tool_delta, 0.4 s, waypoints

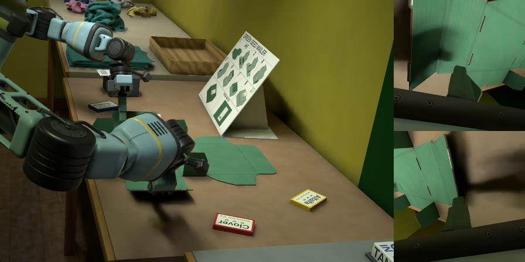R -32 613 1209, -16 81 57, 23 59 -77, 0. L -154 605 1632, 15 87 -48, 23 -50 -84, 0. Base. Camera 660, 4 36 93, 99 -12 0

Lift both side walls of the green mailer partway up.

R500500498499500500500 L502499496500500500500 B500500500
